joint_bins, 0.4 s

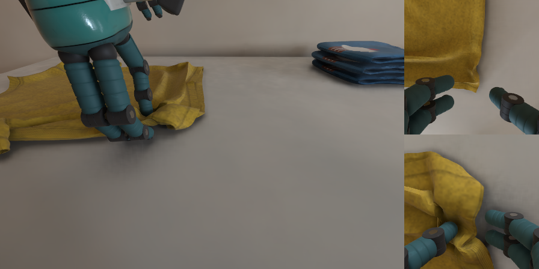R joints 126 22 -92 107 90 -79 -68, 362 79 822, 14 -10 -99, -99 0 -14, 28, tips 0 -23 145, 12 22 147, -12 22 146. L joints 115 50 -74 67 -74 85 42, 626 103 934, 0 -25 -97, 100 -1 0, 36, tips 0 27 146, 12 -26 147, -12 -26 146. Torso joints 391. Base. Head 0 37. Camera 183 0 929, 80 0 -60, 0 -100 0

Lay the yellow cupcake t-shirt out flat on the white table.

129 127 129 130 128 127 131 61 128 130 128 128 127 128 128 128 128 128 128 128 128 128 128 128 73 128 128 128 128 128 128 128 128 128 128 128 128 128 128 128
